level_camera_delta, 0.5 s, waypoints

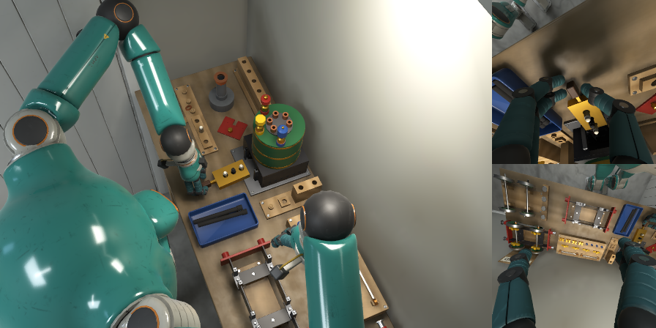R 124 873 273, 1 100 0, -61 1 80, 126, tips 0 -75 146, 12 74 147, -12 74 147. L -96 1251 638, 20 98 5, 9 -7 99, 22, tips 0 19 145, 12 -22 148, -12 -18 146. Base. Camera 1277, 2 87 48, 100 -2 0

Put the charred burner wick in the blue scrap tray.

R500500500500500500500i500500500m500500500 L538462513494493499493t500498500i500506498m500503500
